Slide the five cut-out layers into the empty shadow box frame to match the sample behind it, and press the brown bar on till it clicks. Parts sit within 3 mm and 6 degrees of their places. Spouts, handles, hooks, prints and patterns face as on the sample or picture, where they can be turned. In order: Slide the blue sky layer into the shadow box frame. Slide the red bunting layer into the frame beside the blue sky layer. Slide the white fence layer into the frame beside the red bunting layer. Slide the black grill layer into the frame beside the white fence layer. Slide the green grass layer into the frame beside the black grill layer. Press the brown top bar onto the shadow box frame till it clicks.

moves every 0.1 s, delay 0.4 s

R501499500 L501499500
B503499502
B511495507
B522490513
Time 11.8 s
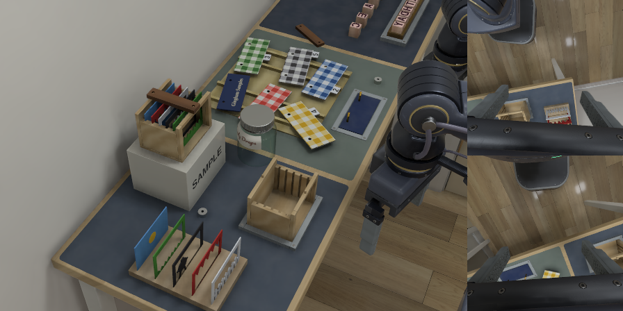C545 R597694470500600500430500428110e676630469 L556669385500600500430500428110e631628369

R500501503 B532485519
L500500504 B541481524
B548478529
B554476533
B556476534
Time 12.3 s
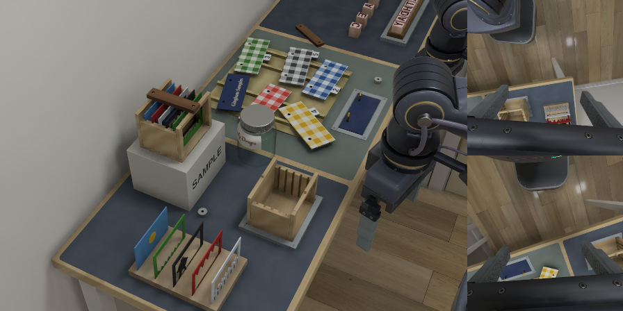C545 R593693475500600500432500426110e672630474 L554669388500600500432500426110e629628374

B558475534
B559474535
B555476533
B550478530
B544480526
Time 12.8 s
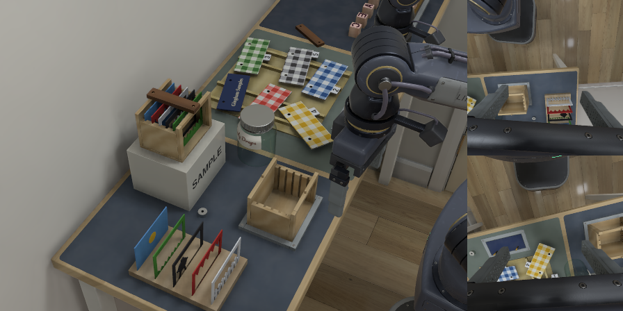C545 R570694496500600500443500418110e647630508 L543669405500600500443500418110e619628402

B535484521
B525489515
B514494509
hold
hold
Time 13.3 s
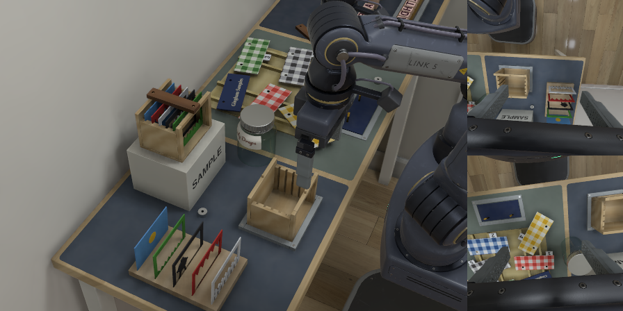C545 R549694512500600500452500412110e625630531 L532669419500600500452500412110e609628423

hold
R500500501
hold
hold
hold
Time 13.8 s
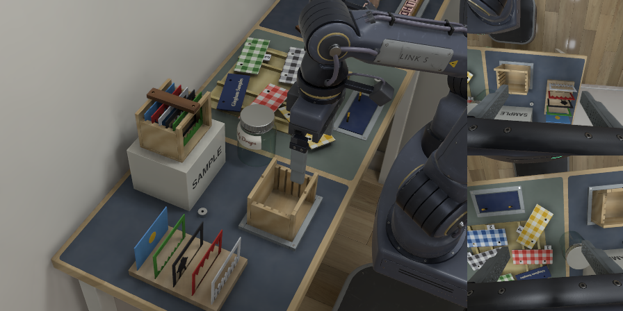C545 R547693513500600500453500412110e622630534 L532669420500600500453500412110e607628426

L497502501500503500460
L490506502500508500460
L480512503500515501460
L470517504500522501500
L461522505500528501500
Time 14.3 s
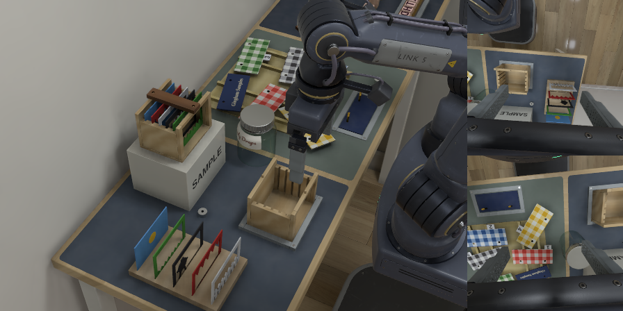C545 R547694514500600500453500412110e622630534 L531669420500600500453500412110e607628426

L456525506500531502500
L455526507500532502500
L455526507500533502460
L453526507500534502460
L454526507500533502460
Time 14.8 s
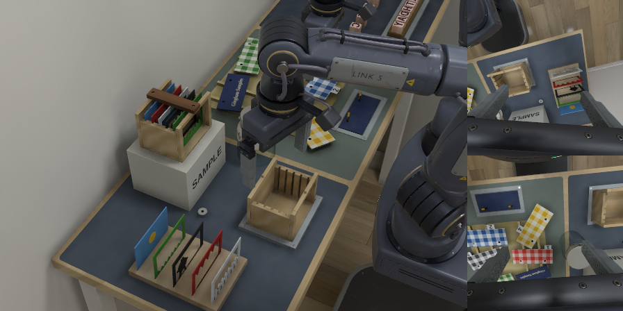C545 R547694513500600500453500412110e622630534 L515678422500600500423500437106e595629416

L455526507500533503465
L455525506499533503500e452528488
L455526507499533502500
L456526506500530501500
L465523505500521502500
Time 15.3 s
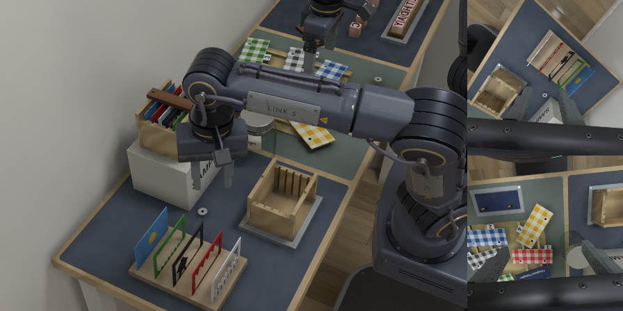C545 R547694513500600500453500412110e622630534 L486695426497600501400497501026e563640401

L473522504500512502500
L480523503
L484526502
L489528502
L493529501
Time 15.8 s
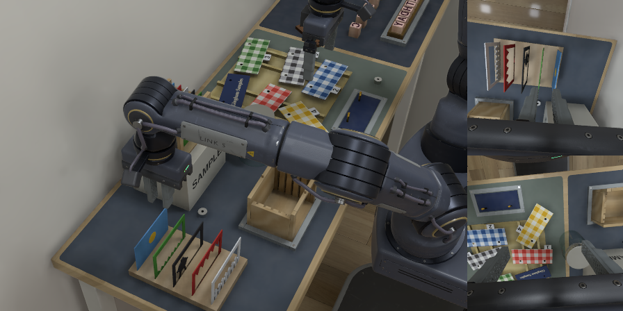C545 R547694513500600500453500412110e622630534 L464709429496600503411495546020e540655400

L498522500
L501515501
L501506501
hold
hold
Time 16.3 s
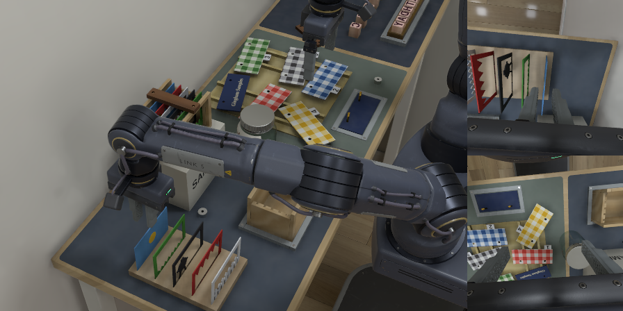C545 R547694513500600500453500412110e622630534 L458723430496600503411495546020e534661400

hold
hold
hold
L503498500
L503497500
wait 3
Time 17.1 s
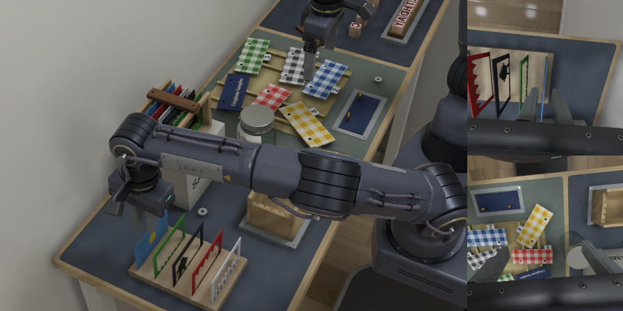C545 R547694513500600500453500412110e622630534 L458726430496600503411495546020e534662400

L501503501
L501506501499501500500
L501510501
L501511501e496507496
L501510500
L501507500
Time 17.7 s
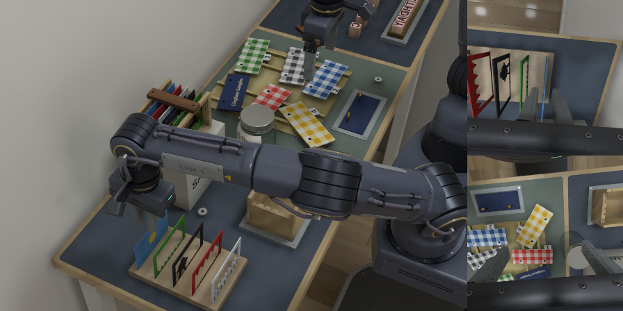C545 R547694513500600500453500412110e622630534 L458727430496600502412495547020e534662400

hold
hold
hold
L501499500500500500480
hold
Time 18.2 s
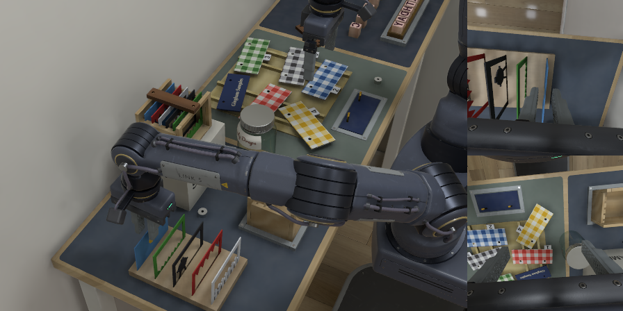C545 R547694513500600500453500412110e622630534 L458732430496600502412495547020e533664398

hold
hold
hold
hold
hold
hold
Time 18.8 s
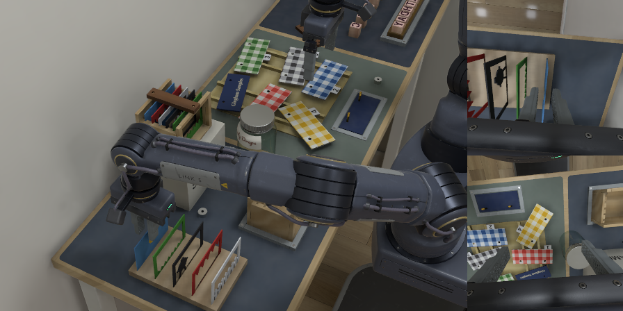C545 R547694513500600500453500412110e622630534 L458732430496600502412495547009e532664399

L502496501
L502491501
L502481501
L502470500
L502459501500500499500
L504453501
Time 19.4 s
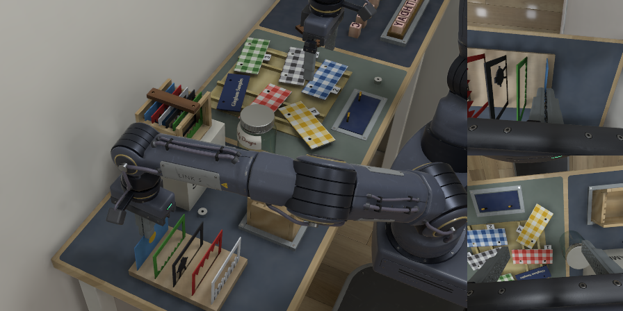C545 R547694513500600500453500412110e622630534 L458731430496600502412495547002e533664399

L512453506501500499500
L525461512501500498500
L537473517
L545486522500500499500
L549496524501500498500e530479494
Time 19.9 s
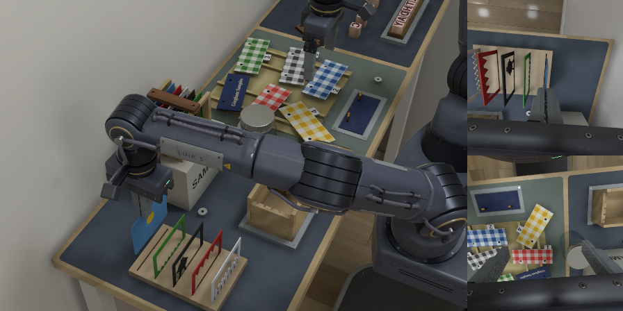C545 R547694513500600500453500412110e622630534 L459711431497600502412496547002e536658403

L550499524e530481495
L549499524
L550499525501500498500
L548499524
L545499522
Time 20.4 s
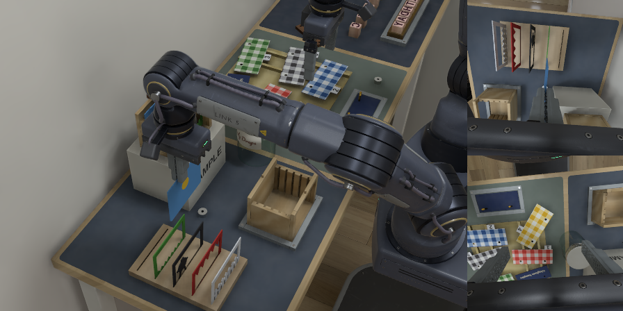C545 R547694513500600500453500412110e622630534 L481702441499600503412498547002e551645401

L541500520501500499500
L534502516
L524507512
L518514509500500499500
L511516505
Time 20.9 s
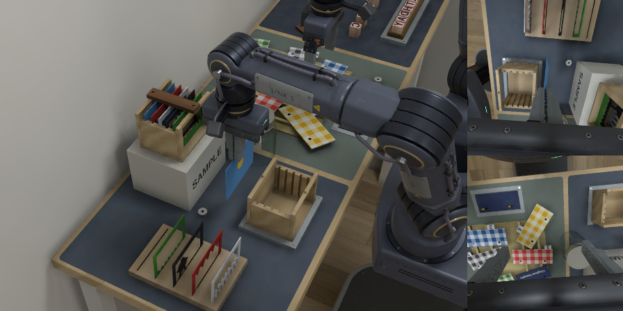C545 R547694513500600500453500412110e622630534 L506702454501600504412499547002e569636404

L506514502
L503509501
L501504500
hold
hold
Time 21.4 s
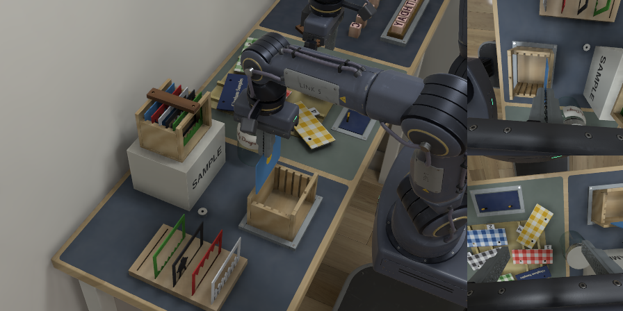C545 R547694514500600500453500412110e622630534 L516707459502600504412500547002e572635405

hold
L502502500500499500505
L502506499
L501508499
L501508500
L501506500
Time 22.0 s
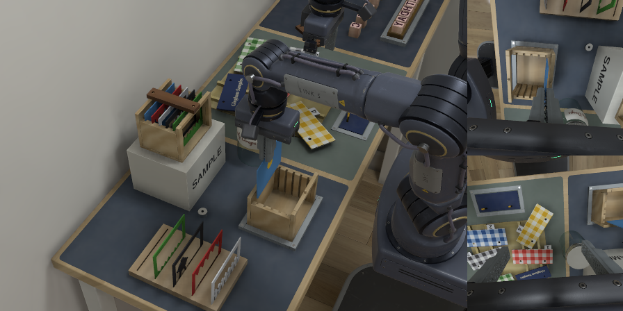C545 R547694513500600500453500412110e622630534 L516710459502600505411500547002e571635405

L501503499
L501502500498500501500
L502502502497500502500
hold
hold
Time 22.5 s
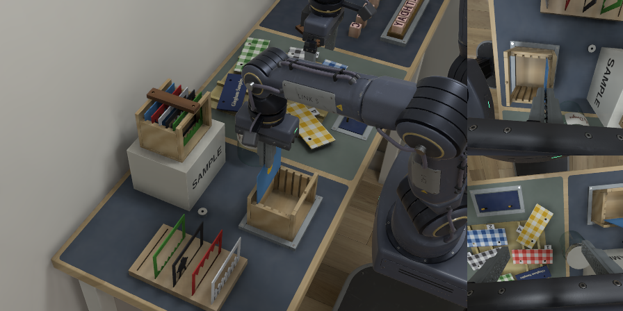C545 R547694513500600500453500412110e622630534 L516714459503600505411500546002e570635404

hold
L502505501499500500500
L502511502498500501500
L502519501498501501500
L502524500
